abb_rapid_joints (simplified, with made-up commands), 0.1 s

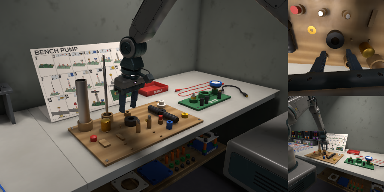R joints -24 45 -4 98 4 28 4, 595 198 65, 15 3 -99, -24 97 0, 47. Torso joints 542. Base. Camera -61 591 386, 77 -54 -34, -58 -81 0
MoveAbsJ [-24.0,45.3,-4.4,97.8,3.7,28.4,4.2], v10, fine, tool0;
g_MoveTo 46.9;
Set_torso [542.3];
Set_base [0.0,0.0,0.0];

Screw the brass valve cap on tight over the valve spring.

MoveAbsJ [-30.7,47.8,-6.4,93.6,5.3,29.5,8.6], v300, fine, tool0;
